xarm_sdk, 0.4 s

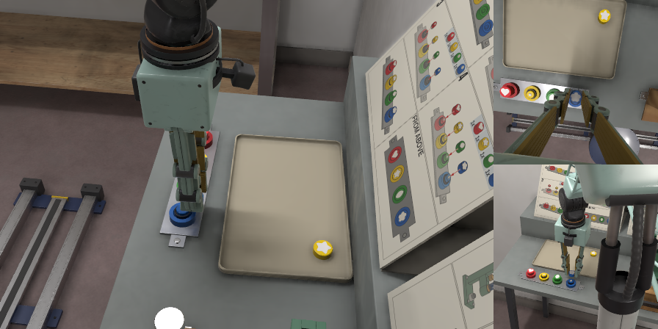R 642 472 71, 2 0 -100, 0 -100 0, 28. Camera 756 -47 635, -5 72 -70, 99 10 3
arm.set_servo_cartesian([641.9, 471.8, 70.9, -179.7, -1.1, 0.3])
arm.set_gripper_position(134)

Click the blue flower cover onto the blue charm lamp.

arm.set_servo_cartesian([623.4, 469.5, 62.0, -180.0, -0.1, 0.3])
arm.set_gripper_position(3)
